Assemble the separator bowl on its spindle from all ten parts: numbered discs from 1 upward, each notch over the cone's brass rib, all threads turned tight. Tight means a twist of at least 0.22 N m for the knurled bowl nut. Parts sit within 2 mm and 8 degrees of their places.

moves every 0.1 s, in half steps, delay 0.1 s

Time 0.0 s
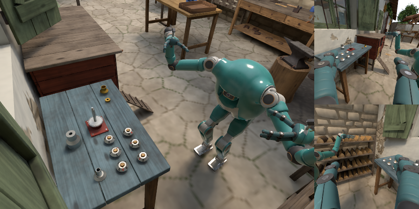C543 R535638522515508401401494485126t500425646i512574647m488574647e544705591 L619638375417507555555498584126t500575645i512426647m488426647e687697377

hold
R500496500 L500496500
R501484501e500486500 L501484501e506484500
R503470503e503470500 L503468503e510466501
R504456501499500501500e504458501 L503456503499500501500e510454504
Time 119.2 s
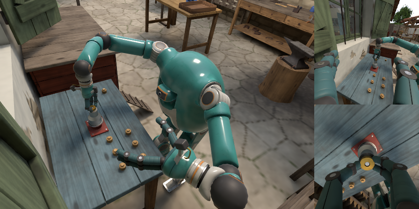C543 R422676426500600500513500599025t500479645i512521646m488520646e429619501 L495603325422507562562498578126t500575645i512426647m488426647e569657325

R497500500500612497500e503486500
R499500501499612499500
R499500501500612500500
R499500501501612499500
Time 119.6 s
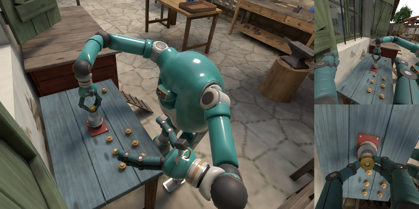C543 R422676427500600500582500558025t500479645i512521647m488521646e430617501 L495603325422506562562498578126t500575645i512426647m488426647e569657325

R499500501501610499500
R500500503500610500500
R501500501500612500500e503486503
R501500501499612499500
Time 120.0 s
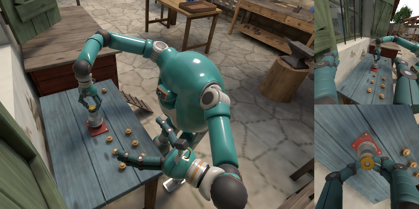C543 R422676427500600500595500470025t500479645i512521647m488521646e430614501 L495603325422507562562498578126t500575645i512426647m488426647e569657325

R501500501499612499500
R501500501501608499500
R501500501501590499500
R501500499500568500500e504486499
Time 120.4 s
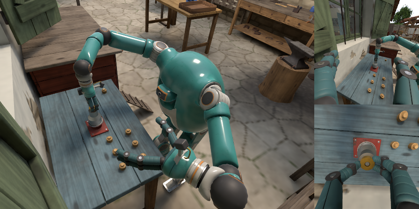C543 R422676427500600500552500415025t500479645i512521647m488521646e430613501 L495603325422507562562498578126t500575645i512426647m488426647e569657325

R500500500500538500500
hold
hold
R500500500500496500500t500508498i500493498m500494499
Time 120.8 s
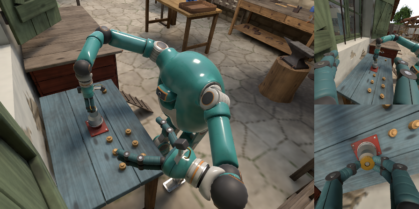C543 R422676427500600500522500403025t500479645i512521647m488521646e431611501 L495603325422507562562498578126t500575645i512426647m488426647e569657325

R500500500500494500500t500503499i500498499m500498499
R500500500500486500500t500499500i500501500m500501500
R500500500500474500500t500498500i500502500m500502500
R500500500500440500500t500497500i500503500m500503500
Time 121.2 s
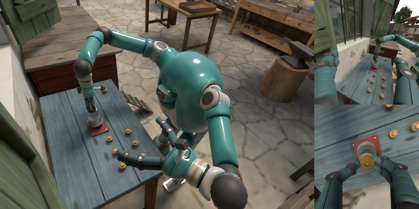C543 R422676427500600500530500405028t500477646i512522647m488522647e431611501 L495603325422507562562498578126t500575645i512426647m488426647e569657325

R500500500500406500500t500497500i500504500m500504500
R499500499499388501500
R499500499499384501500t500498500i500501500
R499500499500384503500
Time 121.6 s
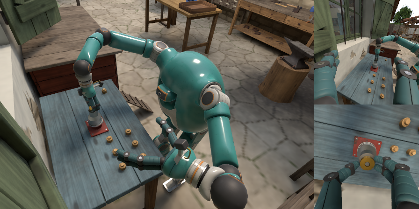C543 R422676427500600500584500445035t500474646i512526647m488525647e430614501 L495603325422507562562498578126t500575645i512426647m488426647e569657325

R500498497500384503500e499506496
R501500499501386501500
R501500499500386500500
R500500500499386501500
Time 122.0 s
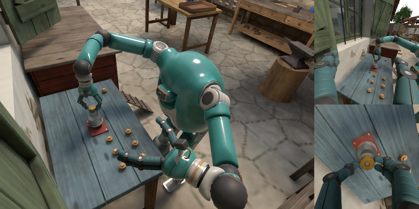C543 R422676427500600500596500527036t500473646i512526647m488526647e430616501 L495603325422507562562498578126t500575645i512426647m488426647e569657325

R500500500499386501500
R500500500500386503500e499504499
R501500499500384503500
R501500499501384501500
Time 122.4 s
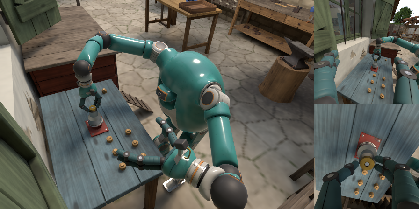C543 R422676427500600500553500585036t500473646i512526647m488526647e429618501 L495603325422507562562498578126t500575645i512426647m488426647e569657325

R501498499500384500500
R500500500500386500500
R501500501499386501500
R501500501499384501500e500504503
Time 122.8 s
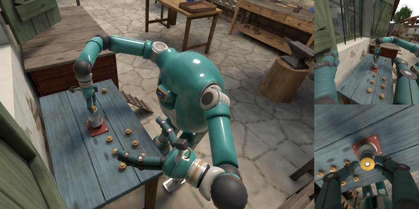C543 R422676426500600500472500596036t500473646i512526647m488526647e429620501 L495603325422507562562498578126t500575645i512426647m488426647e569657325

R501500501500384503500
R500500500500384503500
R501502501501384501500
R501500501500386500500
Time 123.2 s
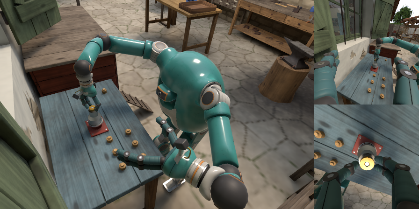C543 R423676427500600500409500542036t500473646i512526647m488526647e429622501 L495603325422507562562498578126t500575645i512426647m488426647e569657325

R501500501500386500500
R499500501500384503500e499502501
R499500501500384503500
R499500501500384500500
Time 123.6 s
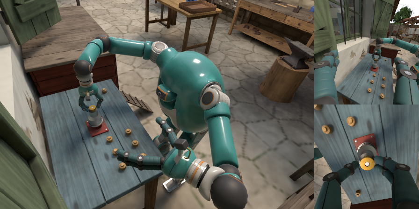C543 R423676427500600500409500460036t500473646i512526647m488526647e428623501 L495603325422507562562498578126t500575645i512426647m488426647e569657325

R499498501500390500500
R499500501499414501500
R500502500499444501500t500505500i500495500m500496500
R500500500500474500500t500506500m500495500
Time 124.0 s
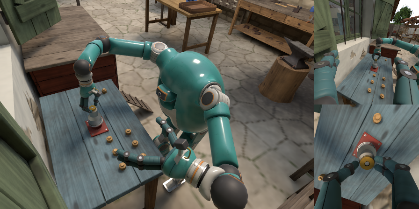C543 R422676427500600499466499406036t500473646i512526647m488526647e428625502 L495603325422507562562498578126t500575645i512426647m488426647e569657325

Rt500506500i500495500m500495500
Rt500506500i500494500m500495500
R500500500500500500500t500501500i500499500m500495500
Rt500505498i500496499m500497499
Rt500510496i500493497m500495498
Rt500513495i500490497m500492497
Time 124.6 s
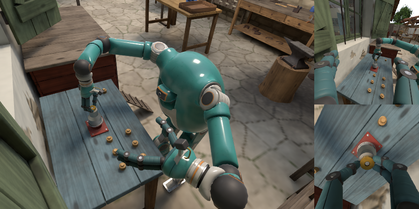C543 R422676427500600500473500404026t500478646i512522647m488521647e428625501 L495603325422507562562498578126t500575645i512426647m488426647e569657325

R500500500500504500500i500491497
R501500499500524500500
R501500499500550500500
R501500499501580499500e503486500
R501500499501600499500
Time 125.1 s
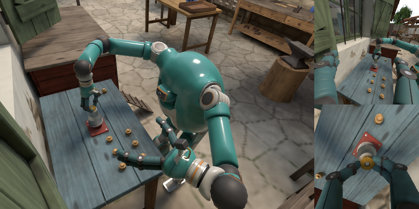C543 R423676427500600500456500410025t500479646i512521647m488521647e428625502 L495603325422507562562498578126t500575645i512426647m488426647e569657325

R500500497500608500500
R500500497500610500500
R500500497499612499500
R500500497499612499500
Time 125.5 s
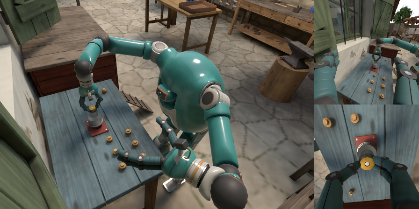C543 R423676427500600500403500476025t500479646i512521647m488520646e428623501 L495603325422507562562498578126t500575645i512426647m488426647e569657325

R499500499500612497500
R499500499500612497500
R499500499500612500500e501488499
R499500499500612500500
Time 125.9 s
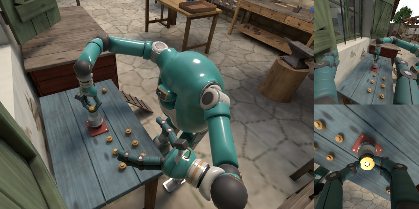C543 R423676427500600500411500546025t500479646i512521647m488520646e428622501 L495603325422507562562498578126t500575645i512426647m488426647e569657325

R499500499500612497500
R496500499500612497500
R497500500500612500500
R497500500500612500500e503486500
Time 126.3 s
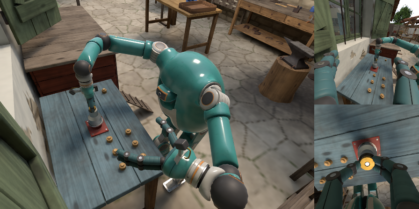C543 R423676426500600500483500599025t500479646i512521647m488520646e429620501 L495603325422507562562498578126t500575645i512426647m488426647e569657325

R497500500499612499500
R497500500499612499500
R499500501501612499500
R499500501501612499500
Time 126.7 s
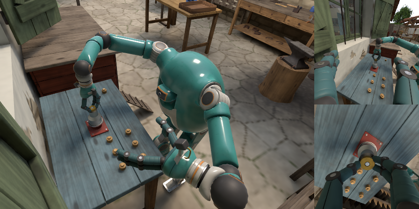C543 R422676426500600500553500585025t500479646i512521647m488520646e429618501 L495603325422507562562498578126t500575645i512426647m488426647e569657325

R499500501500612500500
R499500501499610499500e504482504
R500500503499610499500
R500500503500612500500
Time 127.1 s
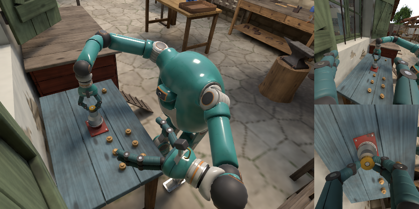C543 R422676427500600500600500510025t500479646i512521647m488521646e430615501 L495603325422506562562498578126t500575645i512426647m488426647e569657325

R501500501501612499500
R501500501500612497500
R501500501499612499500
R501500501500608500500
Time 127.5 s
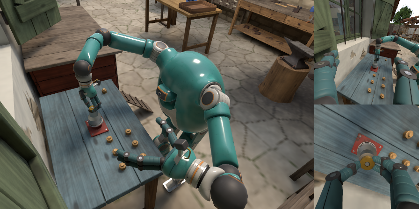C543 R422676427500600500581500441025t500479646i512521647m488520646e430614501 L495603324422507562562498578126t500575645i512426647m488426647e569657325

R501500501501590499500
R503500500501568499500
R501500499500538500500
hold
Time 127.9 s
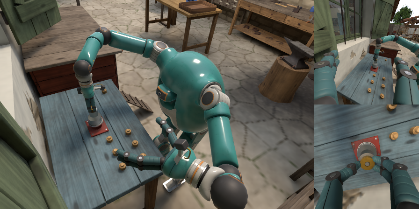C543 R422676427500600500527500404025t500479646i512521647m488521646e431612501 L495603325422507562562498578126t500575645i512426647m488426647e569657325

hold
R500500500500498500500t500509497i500494498m500494498
R500500500500494500500t500503499i500498499m500498499
R500500500500486500500t500499500i500501500m500501500
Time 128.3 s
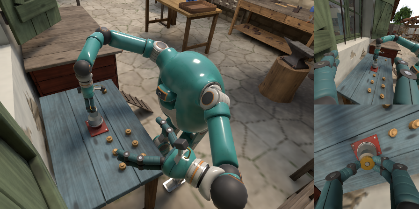C543 R422676427500600500522500403025t500479646i512521647m488521646e431612501 L495603325422507562562498578126t500575645i512426647m488426647e569657325

R500500500500474500500t500498500i500502500m500502500
R500500500500440500500t500497500i500503500m500503500
R499500499500404500500t500496500i500504500m500504500e499504499
R499500499499388501500i500503500
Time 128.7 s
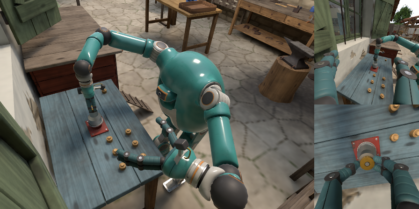C543 R422676427500600500545500411030t500476646i512524647m488523647e430613501 L495603325422507562562498578126t500575645i512426647m488426647e569657325

R499500499500386503500i500501500
R500500500500386503500
R501500499500384500500
R500500500501384501500
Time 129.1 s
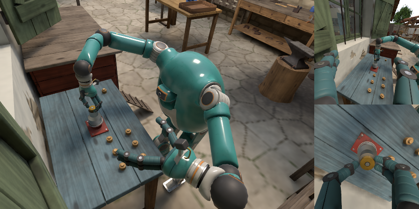C543 R422676427500600500596500473036t500473646i512526647m488526647e430615501 L495603325422507562562498578126t500575645i512426647m488426647e569657325

R499500499500384503500
R500500497499384501500e499506499
R501500499500386500500
R500500500501386501500
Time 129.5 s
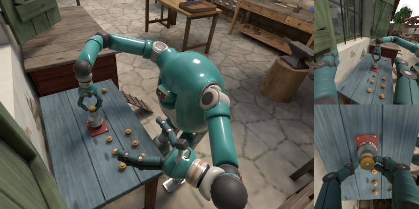C543 R422676427500600500577500564036t500473646i512526647m488526647e429618501 L495603325422507562562498578126t500575645i512426647m488426647e569657325

R500500500500384503500
R501500499499384501500
R501500501500384500500
R501500501501384501500e500504500
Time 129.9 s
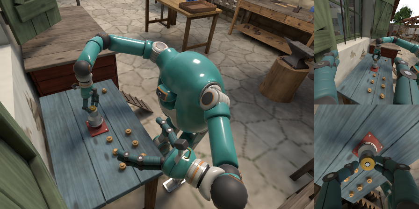C543 R422677426500600500503500600036t500473646i512526647m488526647e429620501 L495603325422507562562498578126t500575645i512426647m488426647e569657325

R500500500499386501500
R501500499499386501500
R501502501501384501500
R501500501500384503500
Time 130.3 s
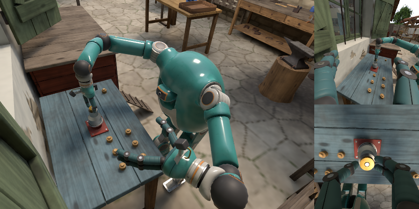C543 R422677427500600500435500576036t500473646i512526647m488526647e429621501 L495603325422507562562498578126t500575645i512426647m488426647e569657325

R501500501499384501500e500502503
R500500503500386500500
R499498501501384501500
R500502500501384501500
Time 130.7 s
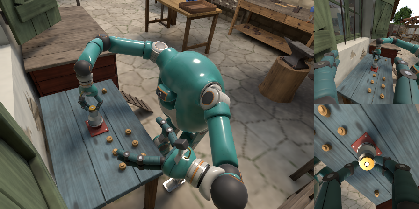C543 R423676427500600500400500500036t500473646i512526647m488526647e429622501 L495603325422506562562498578126t500575645i512426647m488426647e569657325

R500500500499384501500
R499500501499384501500
R499500501501390501500
R500500500501414501500
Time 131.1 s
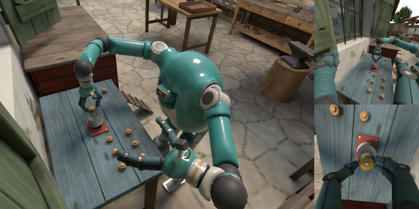C543 R422676427500600500442500418036t500473646i512526647m488526647e428625501 L495603325422507562562498578126t500575645i512426647m488426647e569657325

R500500500500444500500t500505500i500496500m500496500
R499500501500474500500t500506500i500495500m500495500
R499500501500492500500t500506500i500495500m500495500
Rt500503500i500495500m500495500
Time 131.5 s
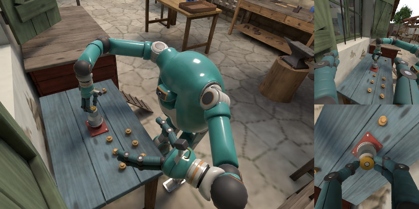C543 R422677427500600500474500404030t500476646i512523647m488523647e428626501 L495603325422507562562498578126t500575645i512426647m488426647e569657325

Ri500499500m500499500
Rt500506498i500496499m500497499
R500500500t500510497i500494498m500494498
Rt500513495i500491497m500492497
R500500500500504500500
R500500500500524500500i500491497m500492498e500490500
R501500499500550500500
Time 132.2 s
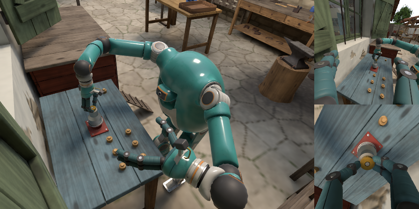C543 R422677427500600500473500404025t500479645i512521647m488521646e428626501 L495603325422507562562498578126t500575645i512426647m488426647e569657325

R501500499500578500500
R500498497499596499500
R500500497499604499500
R500500497500608497500
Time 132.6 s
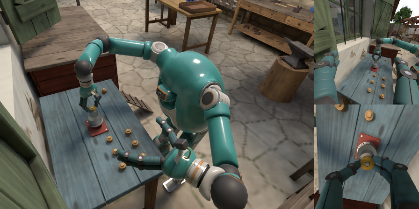C543 R423677427500600500429500430025t500479645i512521646m488520646e428624501 L495603325422507562562498578126t500575645i512426647m488426647e569657325

R500500497501606499500
R499500499500606500500e501488499
R499500499500606500500
R499500499499608499500
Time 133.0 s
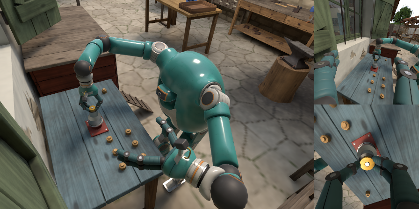C543 R423677427500600500400500501025t500479645i512521646m488520646e428623501 L495603325422507562562498578126t500575645i512426647m488426647e569657325

R499500499499608499500
R499500499500604497500
R499500499501588499500
R499500499500566500500
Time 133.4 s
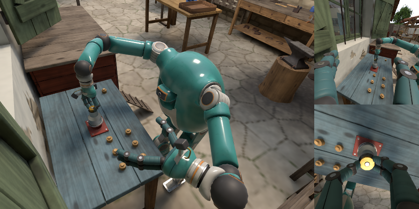C543 R423677427500600500430500571025t500479645i512521646m488520646e428622501 L495603325422507562562498578126t500575645i512426647m488426647e569657325

R497500500500538500500
hold
hold
hold
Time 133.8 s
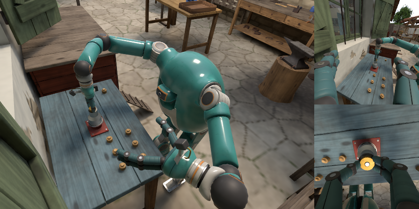C543 R423677427500600500456500590025t500479645i512521646m488520646e429621501 L495603325422506562562498578126t500575645i512426647m488426647e569657325

hold
R497500500500518500500t500520492i500485495m500486495e501492501
R497500500500534500500t500531485i500477491m500477491
R497500500500526500500t500534482i500474489m500474489
hold
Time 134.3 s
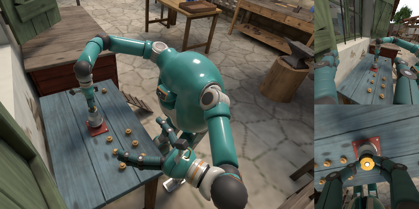C543 R423677427500600500467500594024t500479645i512520646m488520646e429620501 L495603325422507562562498578126t500575645i512426647m488426647e569657325

hold
R499498501
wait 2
R499498501500514500500
R497498500500528500500
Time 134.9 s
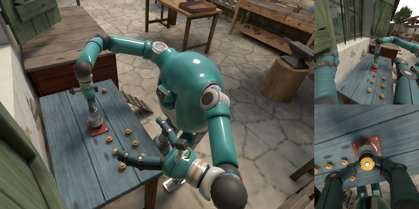C543 R423677426500600501472499596023t500480645i512520646m488520646e429620501 L495603324422507562562498578126t500575645i512426647m488426647e569657325

R497498500499522499500
hold
hold
hold
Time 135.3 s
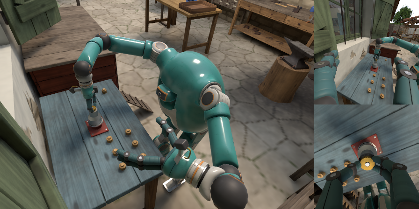C543 R423677426500600500484500599023t500480645i512520646m488520646e429620501 L495603325422507562562498578126t500575645i512426647m488426647e569657325

hold
R499498501499516501500
R499498501499528501500
R499498501500522500500
hold
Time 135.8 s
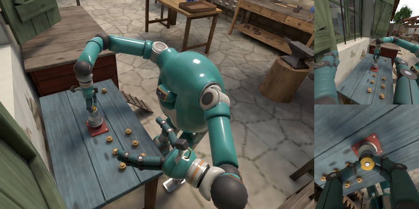C543 R423677426500600500497500600023t500480645i512520646m488520646e429620501 L495603325422507562562498578126t500575645i512426647m488426647e569657325

hold
hold
hold
R499498501500516500500
R499498501500528500500
